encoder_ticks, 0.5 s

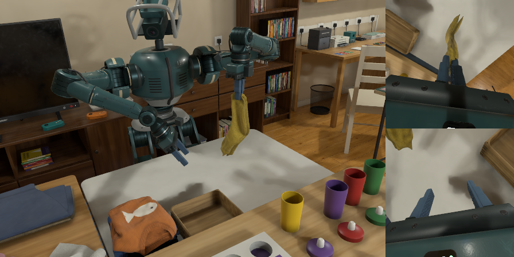R joints 110 40 -125 115 -85 30 3, 449 -61 890, 22 52 -82, 92 -39 -1, 70. L joints 110 36 -83 90 -74 104 -94, 474 155 1098, 4 -6 -100, -48 88 -7, 6. Torso joints 339. Base. Camera 1445 -393 1496, -85 32 -42, 37 93 -6
3305,2500,624,3352,1078,2386,2081,70,3295,2458,1108,3068,1210,3236,977,6,339,0,0,2048

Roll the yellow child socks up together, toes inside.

3305,2500,624,3353,1078,2385,2080,70,3295,2457,1109,3068,1210,3236,977,7,339,0,0,2048
